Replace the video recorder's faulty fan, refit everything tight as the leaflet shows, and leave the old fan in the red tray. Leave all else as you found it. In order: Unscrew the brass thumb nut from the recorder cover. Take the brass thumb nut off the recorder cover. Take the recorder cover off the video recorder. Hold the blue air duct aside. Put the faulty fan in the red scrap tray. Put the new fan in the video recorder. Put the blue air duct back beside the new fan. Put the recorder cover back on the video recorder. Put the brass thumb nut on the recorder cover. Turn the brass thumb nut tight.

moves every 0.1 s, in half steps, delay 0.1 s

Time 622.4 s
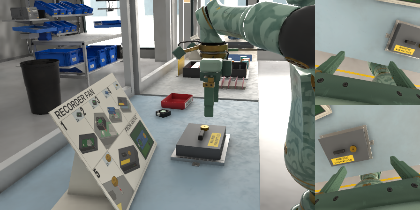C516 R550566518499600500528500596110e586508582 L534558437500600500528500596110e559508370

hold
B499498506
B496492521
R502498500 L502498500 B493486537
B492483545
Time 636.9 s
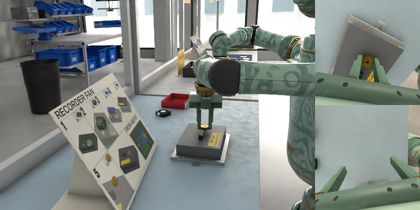C516 R564585563500600500595500470110e614529617 L540600505499600500600501502027e543536434

L502498500498388498500
L502498500500388498500
L502498500500390498500
L502498500500390498500
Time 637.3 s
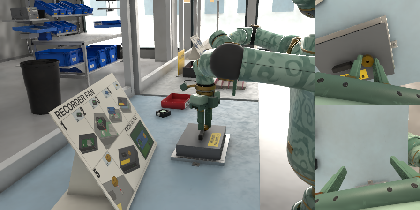C516 R564585563500600500595500470110e614529617 L540600505499600500566501575027e544528435

L502498500500390498500
L502498500500390498500
L502498500500390498500
L502498500500398498500
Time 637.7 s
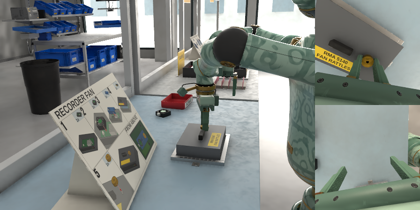C516 R564585563500600500595500470110e614529617 L540599505499600500490500600027e546519438

L502498500500436498500
L502498500500476500500
hold
hold
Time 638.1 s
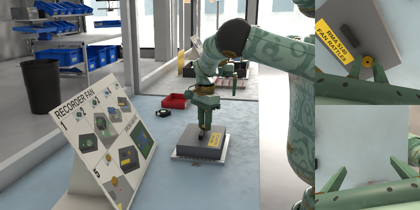C516 R564585563500600500595500470110e614529617 L540599505500600500453500588027e548514440

L502498500500502500513
L502498500500512500500
L502498500500548500500
L500500498500584500500
L498500498502600500500
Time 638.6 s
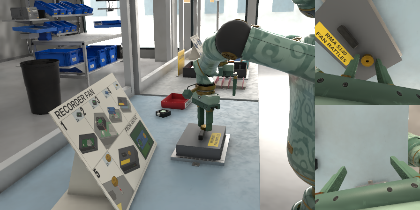C516 R564585564500600500595500470110e614529617 L540599506500600500467500594040e548516440

L500500500502604502500
L500500500500606502500
L502500500500604502500
L500500500500604500500
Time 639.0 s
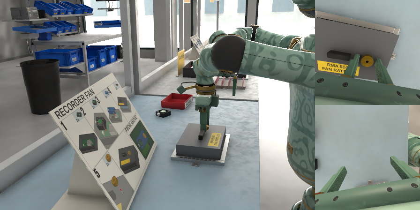C516 R564585563500600500595500470110e614529617 L540599505500600500542500591040e545524436

L500500498500604502500
L502498498500604502500
L502498500500604502500
L500500500500606500500
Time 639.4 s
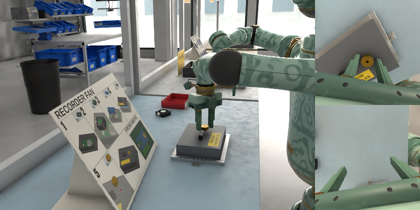C516 R564585563500600500595500470110e614529617 L540599505500600500593500536040e543532434

L500500500500604500500
L500500500502604502500
L502500498502604502500
L502500498500604502500
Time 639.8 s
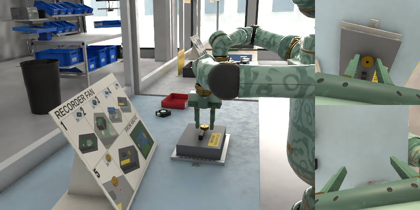C516 R564585563500600500595500470110e614529617 L540599505500600500591500459040e543540433

L500500500500606502500
L500500500500604502500e503542505
L500500500502604502500
L502500500502606502500
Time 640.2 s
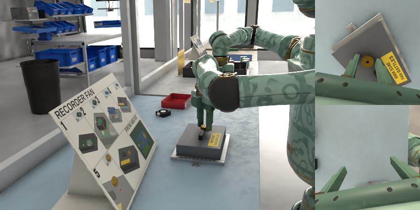C516 R564585564500600500595500470110e614529617 L540600505500600500536500407040e543548433

L502500498500604502500
L502500498500604502500
L500500500500604502500
L500498500500604502500e509536507
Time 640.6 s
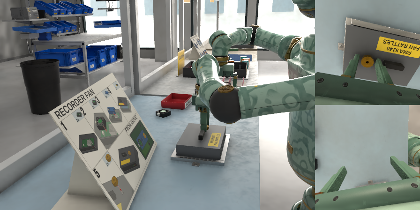C516 R564585564500600500595500470110e614529617 L540600505500600500459500409040e544555434

L500498500500604500500
L502500500500604500500
L500500498502596502500
L500500498502562502500
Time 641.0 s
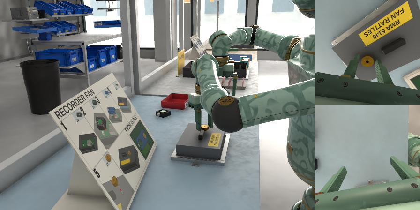C516 R564585563500600500595500470110e614529617 L540600505501600500407500463040e546562436

hold
L502500500
hold
hold
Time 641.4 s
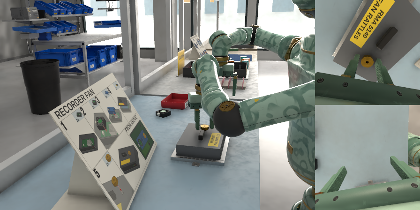C516 R564585563500600500595500470110e614529617 L540600505500600500401500490040e547564436

L500500500500500500500
L500500500500500500482
L502498500500498500500
L502498500500472500500
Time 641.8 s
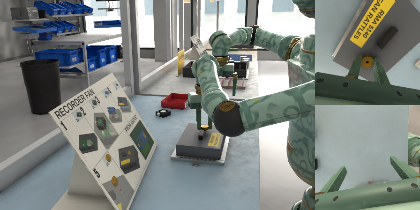C516 R564585563500600500595500470110e614529617 L540600505500600500401500490029e547564436

L502498500500430500500e495482495
L502498500500402498500
L502498500498394498490
L502498500498394498500
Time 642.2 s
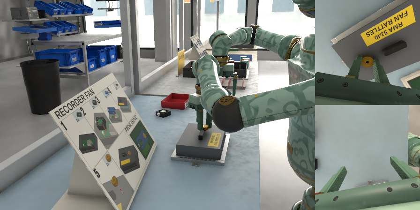C516 R564585563500600500595500470110e614529617 L540600505499600500420500440029e546561435

L502498500500394498500e491468494
L502498500500392498500
L502498500500394498500
L502498500500392498500
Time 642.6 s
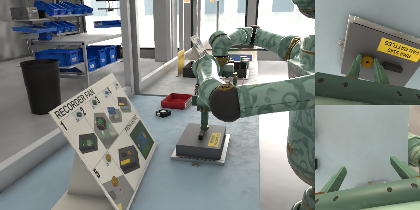C516 R564585563500600500595500470110e614529617 L540600505499600500487500401029e544553434

L502498500500392498500
L502498500500394498500
L502498500500394498500e498472500
L502498500500392498500
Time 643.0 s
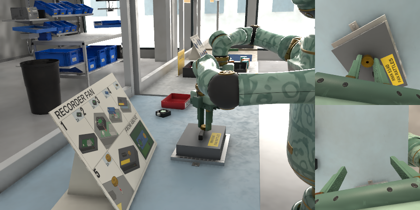C516 R564585563500600500595500470110e614529617 L540600505499600500562500422029e543545433

L502498500500392498500
L502498500500392498500
L502498500500394498500
L502498500500392498500
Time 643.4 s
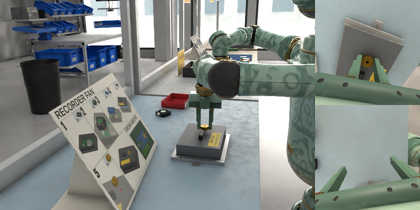C516 R564585563500600500595500470110e614529617 L540600505499600500600501491029e543538434

L504500501501392496500
L504500501501394496500
L504500499501394496500
L504500499500394498500
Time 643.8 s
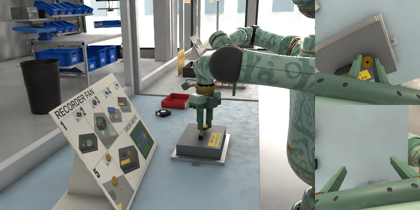C516 R564585563500600500595500470110e614529617 L540599505499600500576501565029e544529435

L504500501498390498500
L504500501501392496500
L504500501500392498500
L504500501500394498500
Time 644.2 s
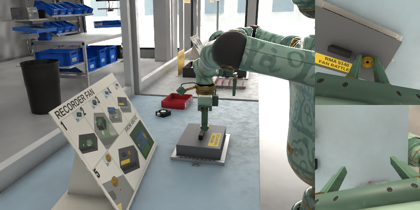C516 R564585563500600500595500470110e614529617 L540599505499600500505500600029e546521438

L504500501500394498500
L504500501500416498500
L504500501500458500500
hold
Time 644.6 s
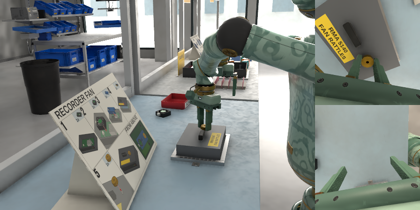C516 R564585563500600500595500470110e614529617 L540599505500600500442500582029e549514441

hold
L502498500500500500500
hold
hold
hold
L502498500500500500500
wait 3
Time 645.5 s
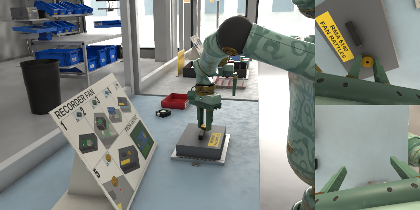C516 R564585563500600500595500470110e614529617 L540599505499600500440500580029e549513441

L502498500500500500511
L502500500500504500500
L504500501500514500500
L502500498500550500500
L500500498500586500500
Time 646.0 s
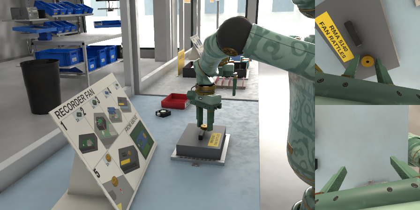C516 R564585564500600500595500470110e614529617 L540599506500600500444500583040e549513441

L500500500500604500500
L500498500500606500500
L500500500500606500500
L500500498502606502500
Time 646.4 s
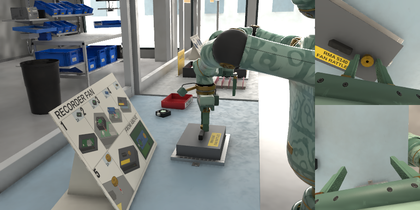C516 R564585563500600500595500470110e614529617 L540599506500600500512500599040e546521438

L502500498502608502500
L502500500500606500500
L500500500500606500500
L500500500500608502500
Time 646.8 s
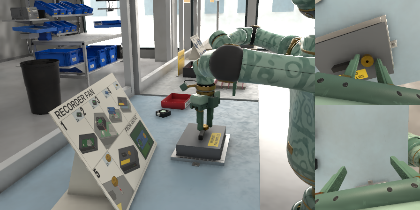C516 R564585563500600500595500470110e614529617 L540599505500600500579500561040e544530435

L502500500500608502500
L502498500500606502500
L500498500502608502500
L500500500502608502500
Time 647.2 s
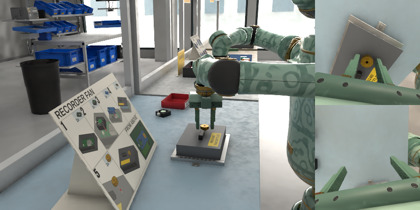C516 R564585563500600500595500470110e614529617 L540599505500600500599500485040e543538434

L500500498500608502500
L500500498500606502500
L502500500500606500500
L502500500500606500500
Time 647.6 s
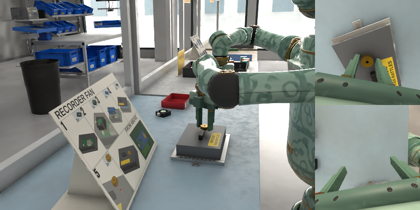C516 R564585563500600500595500470110e614529617 L540600505500600500557500418040e543545433

L500498500502606502500
L500498500502608502500e506542503
L500500498500608502500
L500502500500608502500
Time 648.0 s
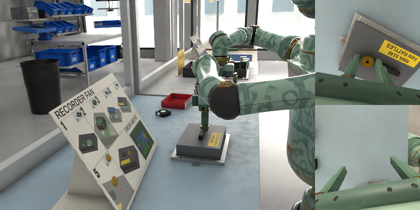C516 R564585564500600500595500470110e614529617 L540600505500600500492500400040e544553434

L500500500502606502500
L502500500502606502500
L502500498500606502500e513536510
L502498500500600502500
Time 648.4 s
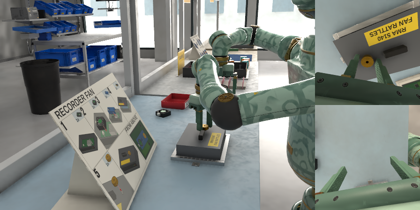C516 R564585563500600500595500470110e614529617 L540600505500600500416500445040e545560435

L500498500500564500500
L500500498500522500500
hold
hold
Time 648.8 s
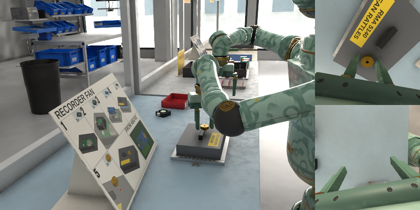C516 R564585564500600500595500470110e614529617 L540600505500600500400500490040e547565436

hold
L500498500500500500500
L500500500500500500482
L502500500500498500500
L502500500500472500500
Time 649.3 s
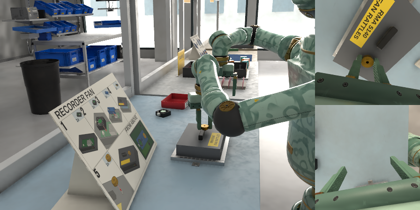C516 R564585563500600500595500470110e614529617 L540600505500600500401500490028e547565436

L502498500500432500500
L502498500500402498492e489472492
L502498500500392498500
L502498500500392498500
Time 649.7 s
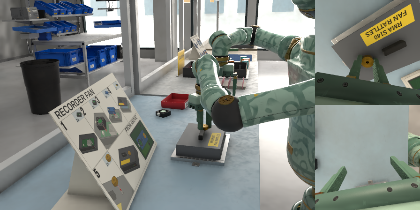C516 R564585563500600500595500470110e614529617 L540600505500600500420500440027e546561435

L502498500500394498500
L502498500500392498500
L502498500501392496500e494470497
L502498500501394496500
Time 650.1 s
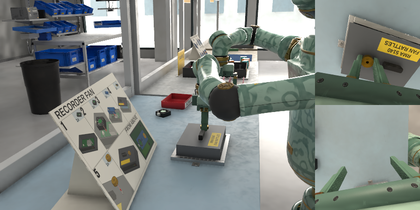C516 R564585563500600500595500470110e614529617 L540600505499600500487500401027e543552434

L502498500500394498500
L502498500500392498500
L502498500500394498500
L502498500500394498500
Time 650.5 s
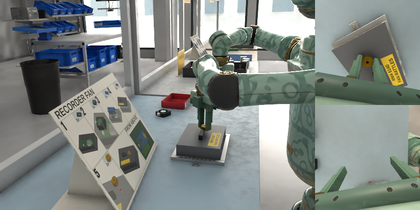C516 R564585563500600500595500470110e614529617 L540600505499600500562501422027e543545433

L502498498500392498500
L502498498500392498500
L502498498501392496500
L504498499501394496500e503472505
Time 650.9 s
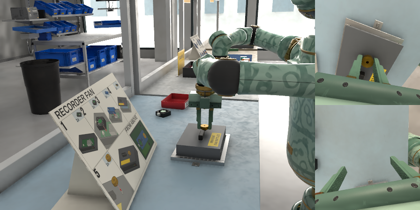C516 R564585564500600500595500470110e614529617 L540599505499600500600501491027e543537434

L504498499498394498500
L504498499498394498500
L504498499501394496500
L504498501501394496500
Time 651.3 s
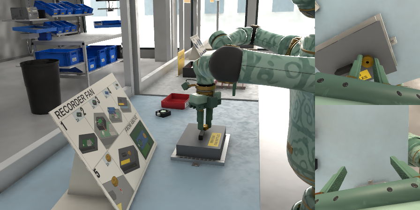C516 R564585564500600500595500470110e614529617 L540599505499600500582501557027e544529435

L504498501500394498500
L504498501500392498500
L504498501500392498500
L504498501500394498500
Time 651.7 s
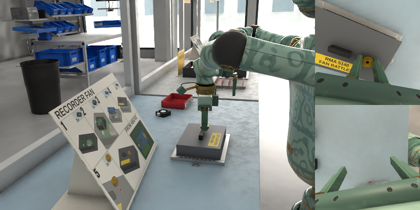C516 R564585563500600500595500470110e614529617 L540599505499600500506500600027e546521437

L504498501500394498500
L504498501500416498500
L504498501500458498500
hold
